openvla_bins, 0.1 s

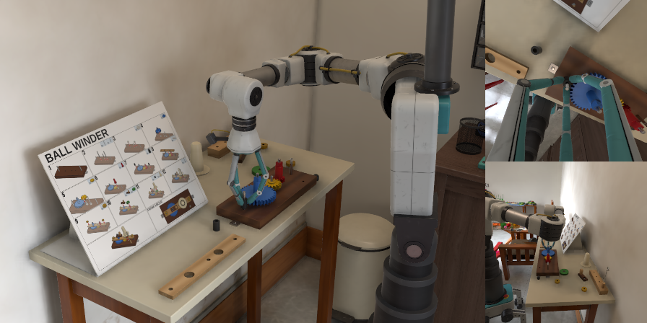R 2 99 1700, -1 90 43, 56 -35 75, 13, tips 0 -11 199, 12 7 199, -11 7 199. Base. Camera 869, 1 -90 -43

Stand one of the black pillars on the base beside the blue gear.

128 128 128 128 128 128 0 128 126 128 132 130 129 124 129 129 128 128 128
